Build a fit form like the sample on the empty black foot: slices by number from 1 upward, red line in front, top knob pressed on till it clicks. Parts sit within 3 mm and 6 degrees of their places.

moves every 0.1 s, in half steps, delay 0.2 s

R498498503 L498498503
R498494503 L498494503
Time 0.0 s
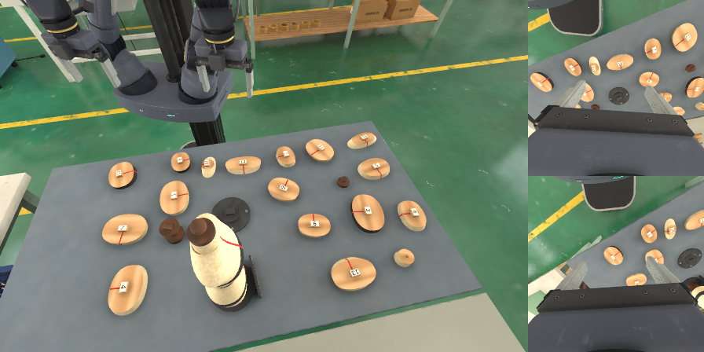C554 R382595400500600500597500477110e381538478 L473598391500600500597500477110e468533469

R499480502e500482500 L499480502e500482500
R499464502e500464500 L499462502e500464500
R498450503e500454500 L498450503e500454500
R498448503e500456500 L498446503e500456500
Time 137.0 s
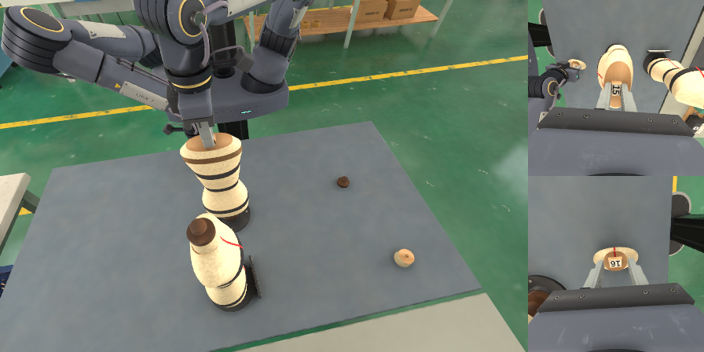C554 R445666385500600500495500600044e389554371 L469589337499600500519500402017e516534400

R502502502498500500460 L502514502
L502512502
R500498502500500500462 L502510502
hold
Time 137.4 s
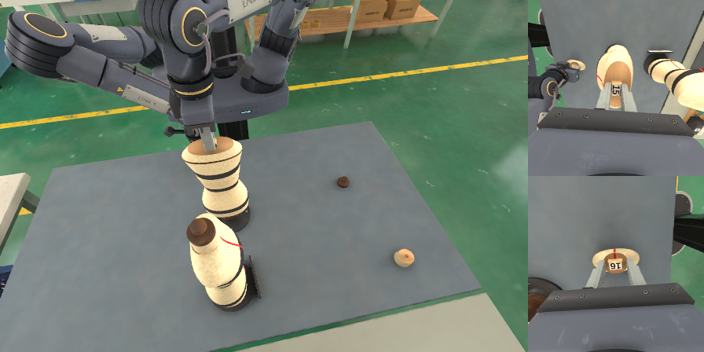C554 R445668385500600500495500600031e390556370 L469592337499600500519500402017e516534400

hold
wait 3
L500500502500500500517
hold
hold
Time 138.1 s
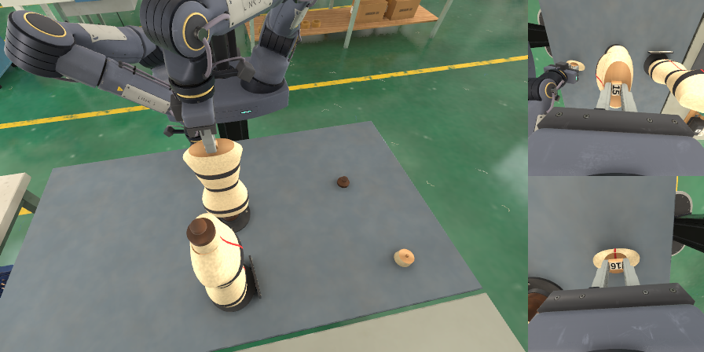C554 R445667385500600500495500600025e390555370 L469593337500600500519500402017e517535400

hold
hold
hold
R502492502 L502490502
R502482502 L504474503
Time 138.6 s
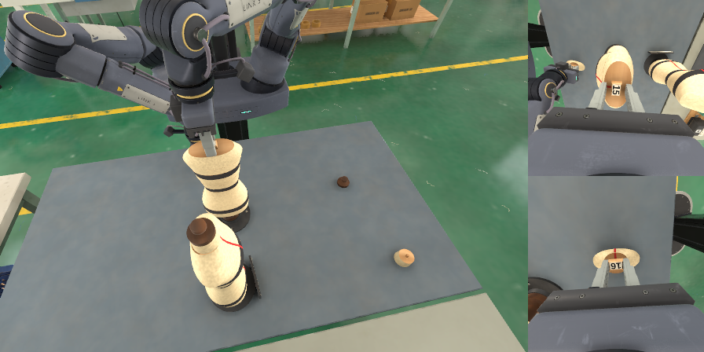C554 R445667385500600500495500600025e390555370 L469593337500600500519500402034e516535400

R502472502 L518464503498494500500
R502468500500504500500 L542466503498488500500
R505454497500510500500 L575480503500480500527
R509434494500520500500e484456534 L606502500500472500500
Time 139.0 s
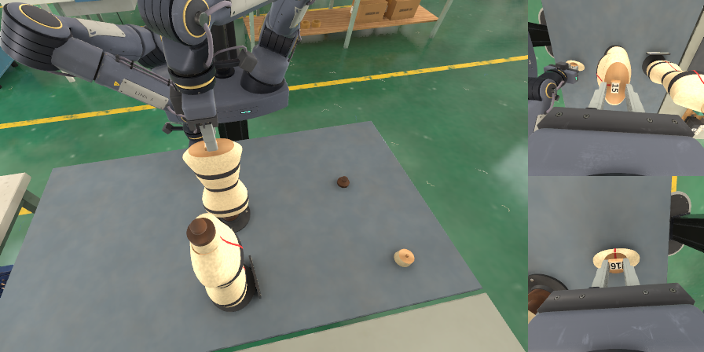C554 R445663385500600500496500600025e389553372 L472588337500600499522500402034e517534401

R514414488500530502500e483448542 L622524499500468500500
R519400485500538502500e483444550 L624540499500466500500
R522396481500544500500e487446551 L618550500500468500500
R524394478500548500500 L616560498500468500500
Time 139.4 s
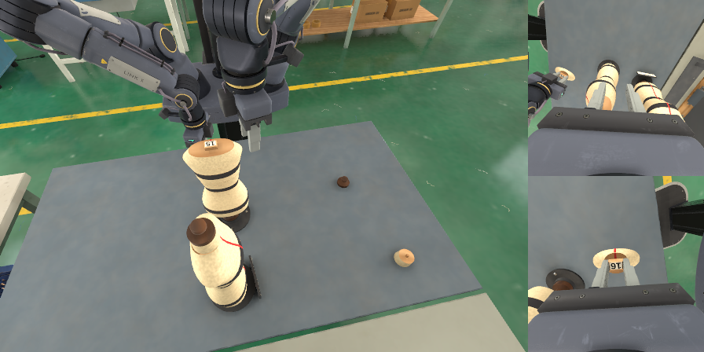C554 R447649383500600500512500599025e386544379 L493590337500600499541500409044e527531406

R525400476500552500500 L610566497500470500500
R525400476500554500500 L610572497500468500500
R527402476500556500500 L608574497500470500500
R527406476500556500500e512476526 L604576496500472500500e543532495
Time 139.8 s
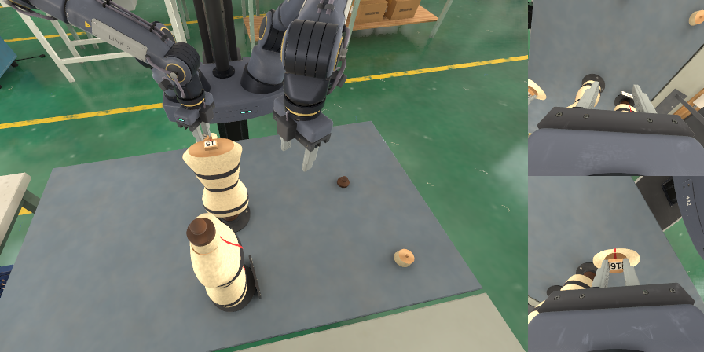C554 R452627378500600500546501589025e384532390 L517603336500600500561500421061e539532410

R527404474500556500500e513480521 L604582496500470500500
R525406474500556500500 L600582495500472500500
R525406472500556500500 L602584496498472498500
R525412474500552500500 L598582497498472500500
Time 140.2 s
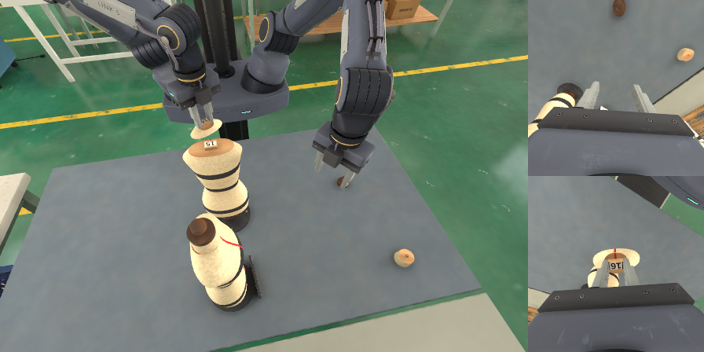C554 R458607373500600500578500563025e386526397 L540620335499600500577501436061e548538410

R523418476498546500500 L600584495498470500500
R520434477498538500500 L600584495500472500500
R513454482500528500500 L600582495500472498500
R508472487500520500500 L598580495500472498500
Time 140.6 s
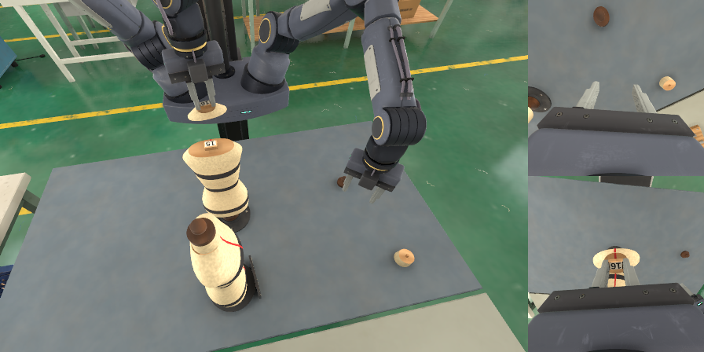C554 R463589367500600500595500532025e391522400 L561638333499600500588500453061e555547407

R503486494500510500500 L586570497498476500500
R500494498 L571558498498480500500
L553542499498484498500
L535528500500490498500
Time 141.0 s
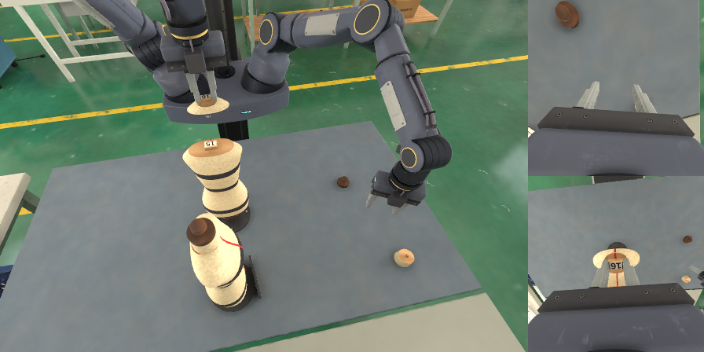C554 R465584364500600500598500520025e394522399 L581655332499600500595501470061e561562402

L516512499500496500500
L506504501498498500500
hold
hold
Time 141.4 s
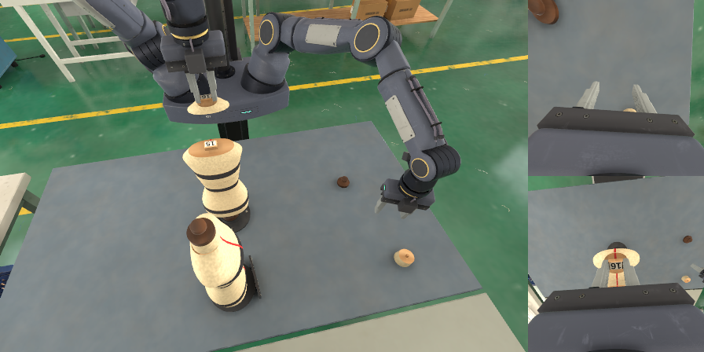C554 R465584364500600500598500520025e395522399 L588660332499600500597501476061e563571400

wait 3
R495498503 L496496499
hold
L496498501
hold
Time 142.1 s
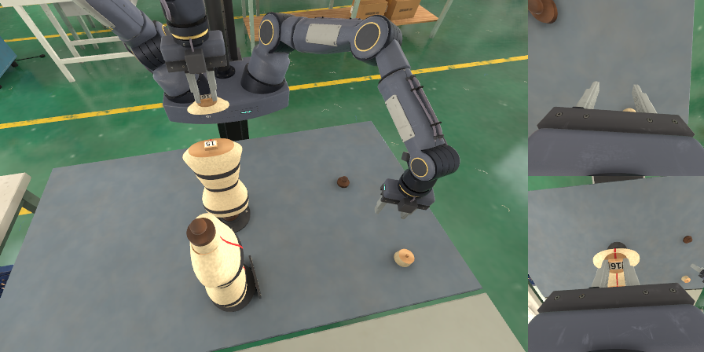C554 R465584364500600500598500520025e394522399 L588660332500600499597500477061e563570401

hold
B501500500
B509500500
B522500500
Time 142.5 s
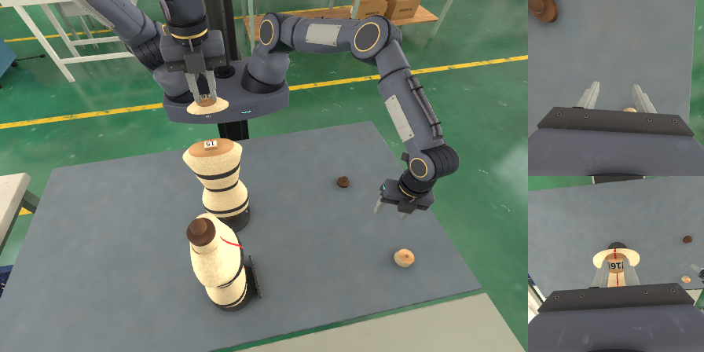C554 R465584364500600500598500520025e394522399 L587660332500600499597500477061e563570401

B537500500
L499502496502500500500 B546500500
R498500498 B550499500
B546499500
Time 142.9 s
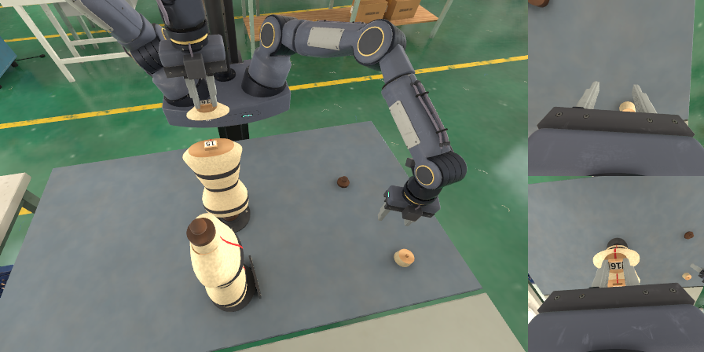C554 R466584357500600500598500520025e396522391 L589660324500600499597500477061e565571392

L497494506 B537500500
B522500500
hold
hold
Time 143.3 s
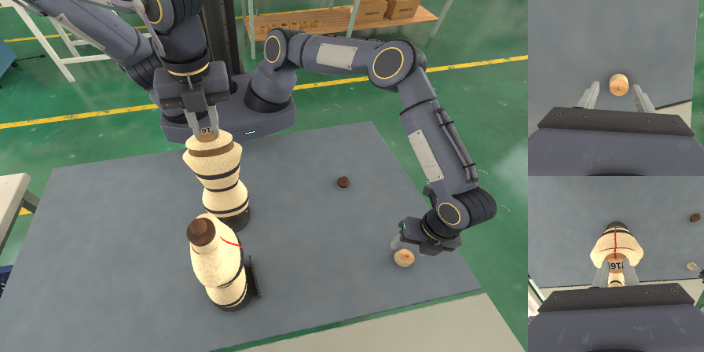C554 R469584336500600500598500520025e399522372 L592661304500600500597500477061e568571373

hold
hold
hold
hold
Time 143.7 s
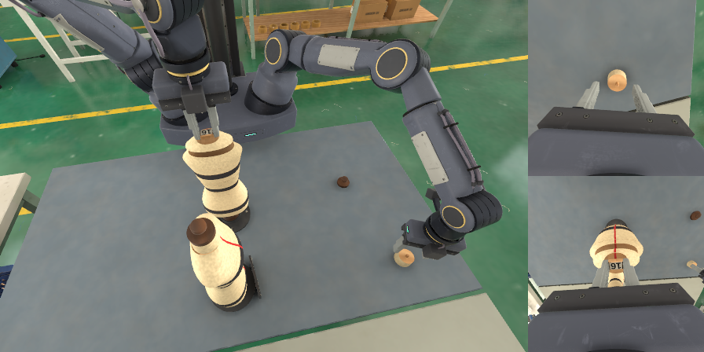C554 R469583336500600500598500520025e399522370 L592660303500600499597500477061e568570372

hold
R496500510 L500504502
R496502513 L502514502
R498504512 L502526502
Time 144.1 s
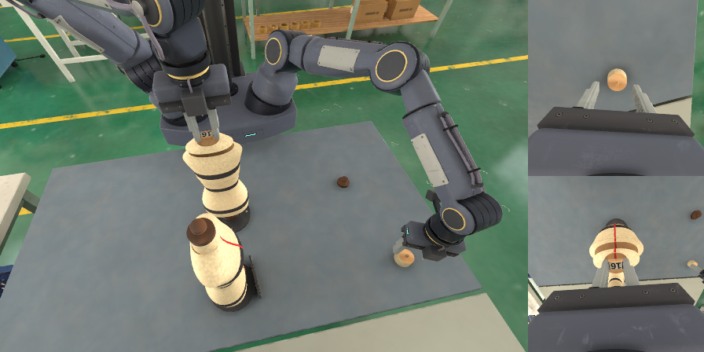C554 R470584335500600500598500520025e399522370 L592660303500600500597500477061e568571371

R498504510500502500500 L500530502
R497508506 L498530502
R497510504 L498524502
R498510502 L500516502
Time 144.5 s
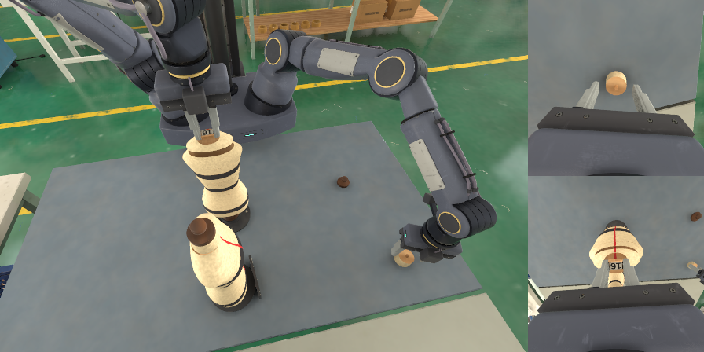C554 R469585337499600500598501520025e399521371 L593665303500600500597500477061e568574370

R498512502 L498512502500500500460
R498510502 L498504502500500500460
R499508504 L498498502500500500460
R499504504 L498496502500500500460
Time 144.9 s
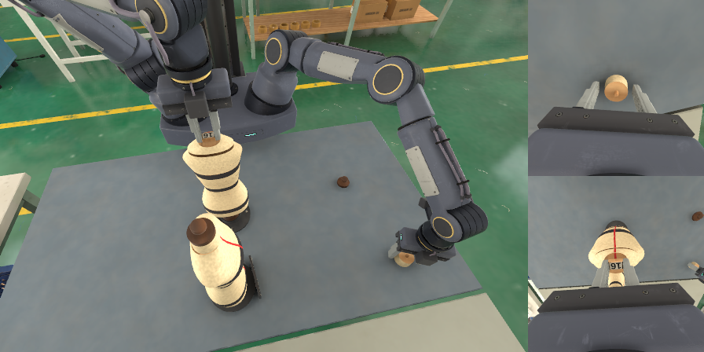C554 R469587337499600500598501519025e399522371 L593669303500600500597500477061e568577370

L498498502500500500460
L498498502500500500490
L499498504500500500490
L499498504500500500490
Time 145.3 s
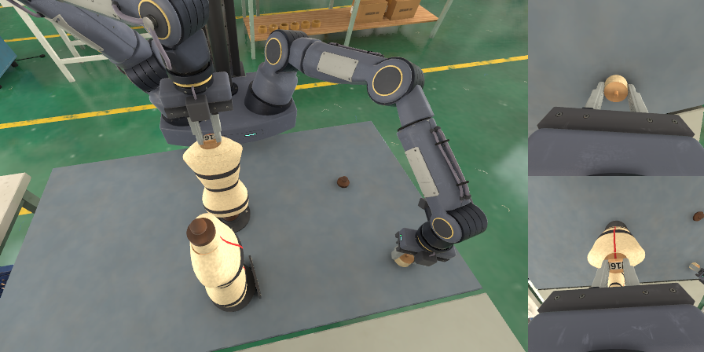C554 R469589337499600500598501519025e399522370 L593670303499600500597501477041e568577369

hold
L498498502
hold
hold
R498498502500500500517
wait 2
R498500502
hold
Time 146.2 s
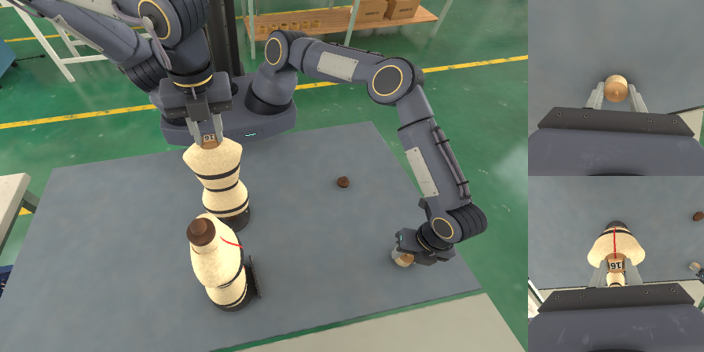C554 R469588337499600500598501519039e399522370 L593670303499600500597501477041e568577369

hold
R497490504 L498488502
R495476503 L498472502
R479464513 L489452506501500504500
R453462526 L471438517503498515500
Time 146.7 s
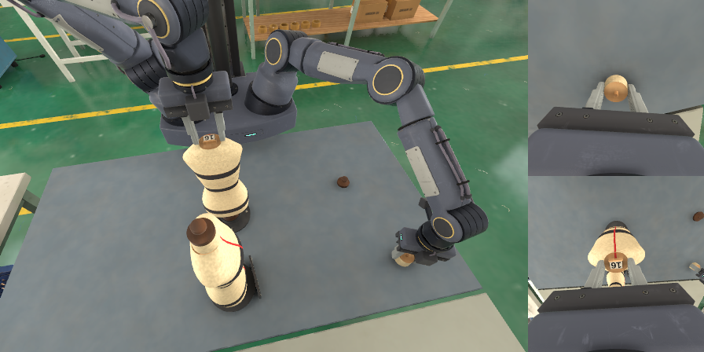C554 R469587337499600500598501519042e399522371 L593669303499600500597501477041e568577369

R422478539500500500503 L448426529507494530500
R396504549 L428424542511492543500
R384538549 L414426550514492549500
R389568539 L407430553517492552500
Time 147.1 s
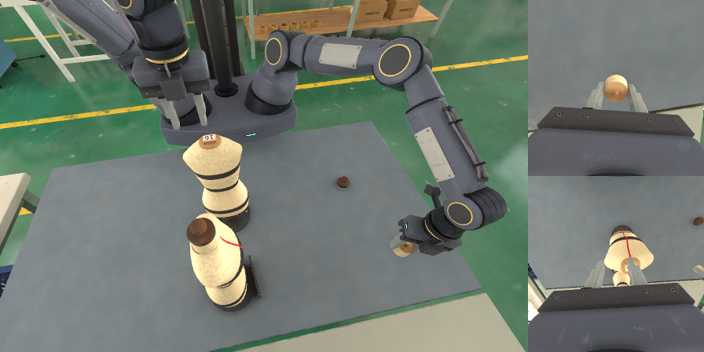C554 R458582343500600500598500519042e392518381 L585656307485599503597515480041e569569373

R402590527500500500500 L405432554519492554500
R420602516 L405436552519492554500
R435604509 L405436554519492556500
R453592504 L405436556521492556500
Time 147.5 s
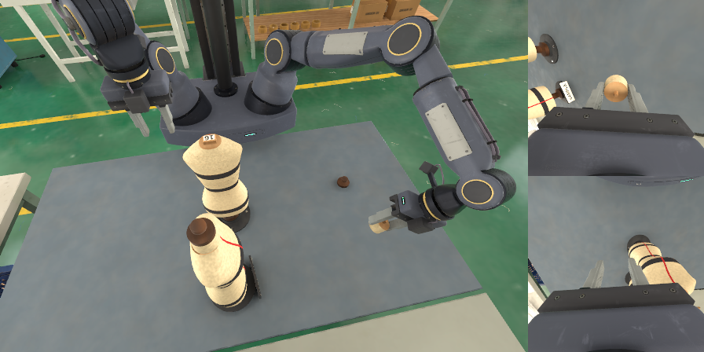C554 R438594350500600500598500519045e386513404 L569643316455588511588546488041e573564379

R467570500 L405436556521494554500
R480546500 L405436556521496554500
R490524500 L407434555523496555500e525510531
R496508501 L409434555523496555500e525514529
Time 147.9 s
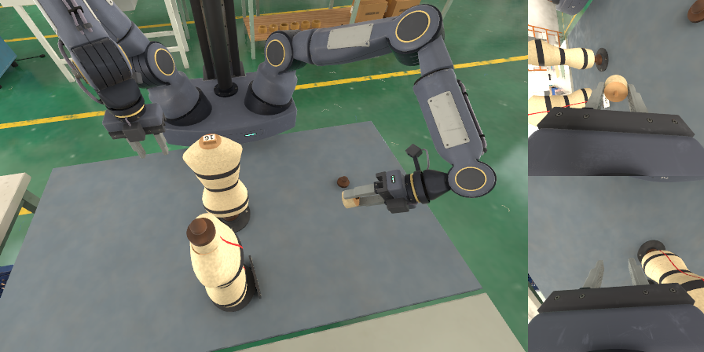C554 R427615350500600500598500519045e385514402 L547629328422559519560580502041e578561386

L411436555523496555500
L414436552523496553500
L425442546522498549500
L438454538517500540500
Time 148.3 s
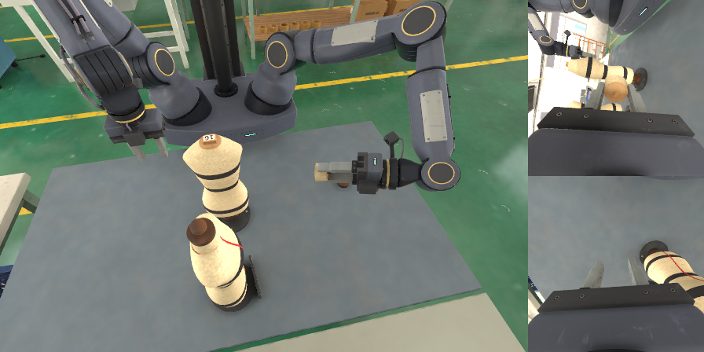C554 R427617350500600500598500519045e385515400 L528615339405522523526595517041e582562392

L454466529513500531500
L470476519509500520500
L484486511504500511500
hold
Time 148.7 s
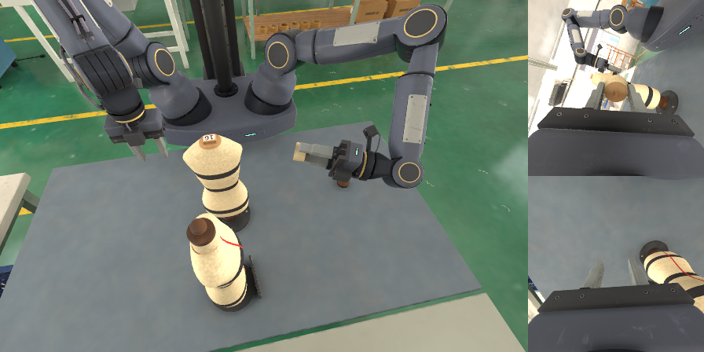C554 R427617350500600500598500519045e385515400 L516606346403494524500596528041e585565395

L498498502
hold
hold
L492492501499500492500
L482482497497500481500
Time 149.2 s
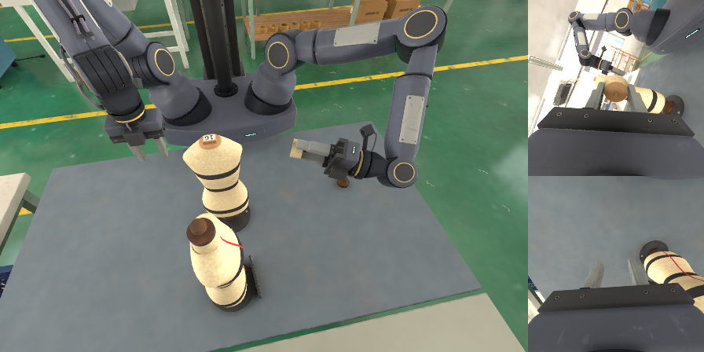C554 R427617350500600500598500519045e385515400 L515605347403490524498596529041e585565395

L469466492496500467500
L460454487494500454500
L452446485492498444500
L448440483491498437500
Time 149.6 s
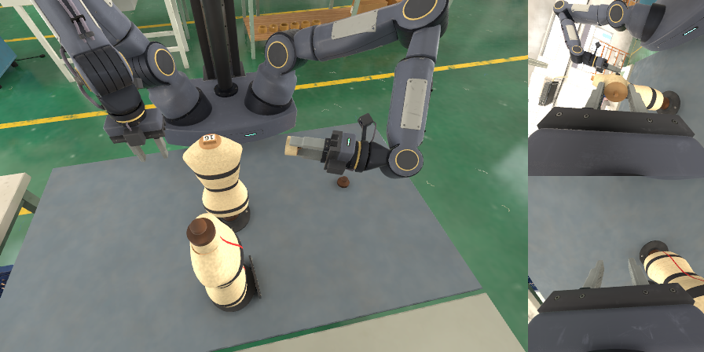C554 R427617350500600500598500519045e385515400 L511601345403507524514595527041e582557396

L448440483491496434500
L447444480491496434500
L444450482489494433500
L442456482487494433500
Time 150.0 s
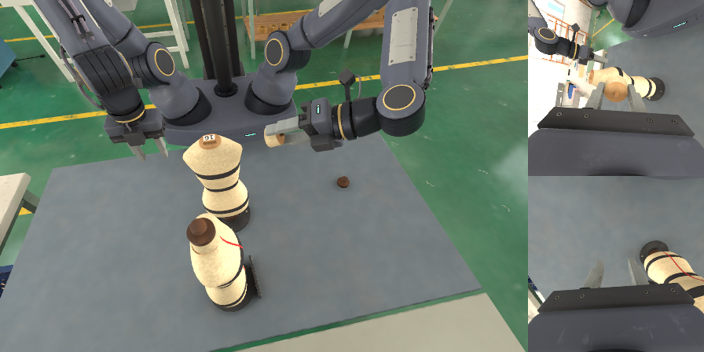C554 R427617350500600500598500519045e384515400 L500589341417551521555580523041e567534401

L438464483488494431500
L433476486487492433500
L429488489487492435500
L428498491486492439500
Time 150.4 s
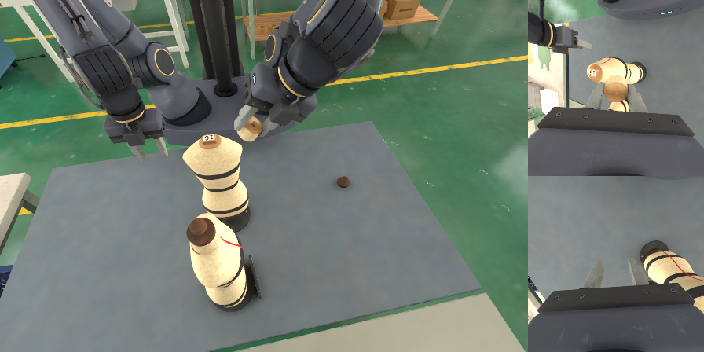C554 R427617350500600500598500519045e384515400 L488581337450586513586547521041e550522402

L436506495489494447500
L448508497489496459500
L467508500492496474500
L482504501495498485500
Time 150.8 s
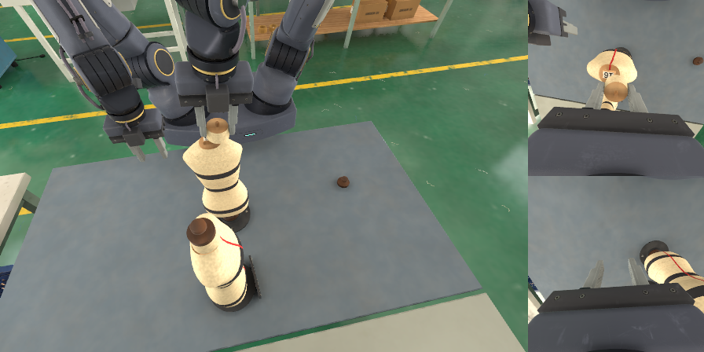C554 R426617350500600500598500519045e385515400 L474581335490599503597509523041e533519394

L491502503
hold
L500500502500500500500
hold
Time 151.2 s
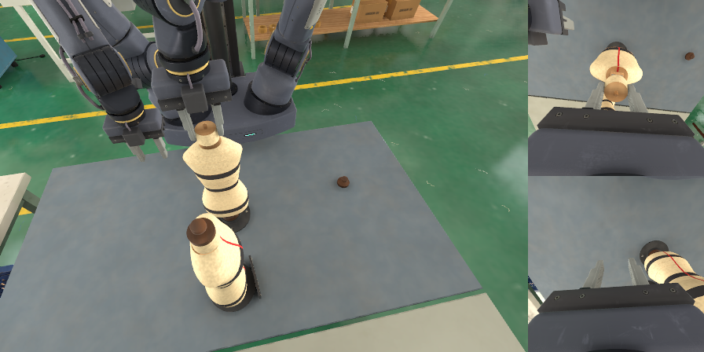C554 R426617350500600500598500519045e385515400 L470582334500600500597500524041e525519391

L501500504
L500500512
L499502518
L499504518
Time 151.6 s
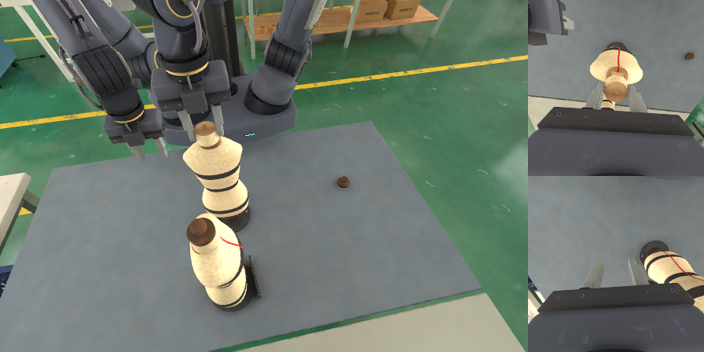C554 R426617350500600500598500519045e384515400 L470582335500600500597500524041e525520391

L500506512
L501508506
L501510504
L502512502
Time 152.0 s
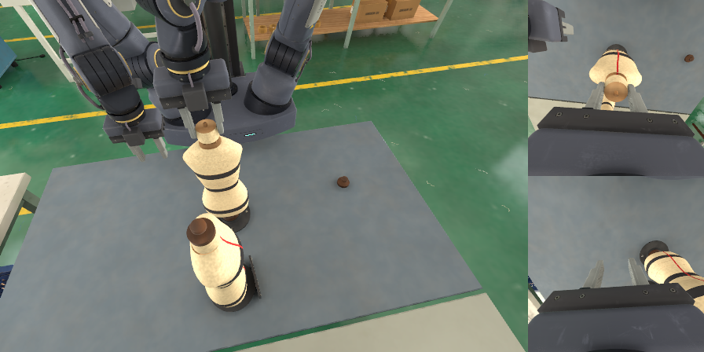C554 R426617350500600500598500519045e384515400 L469583337500600500597500524041e526519392

L502512502
L502512502
L500510502
hold
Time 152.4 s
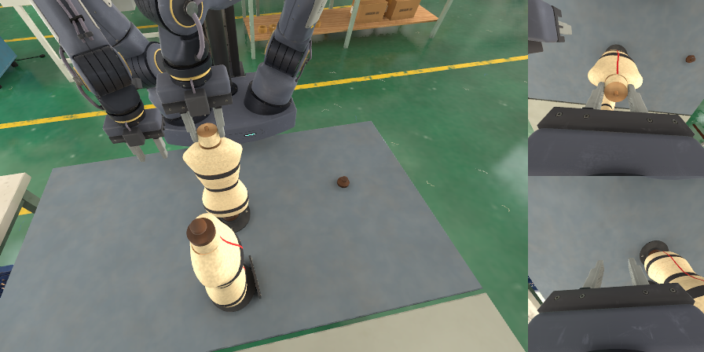C554 R426617350500600500598500519045e385515400 L470586337500600500597500524041e526519392

L502500502
hold
hold
L502500502500500500518
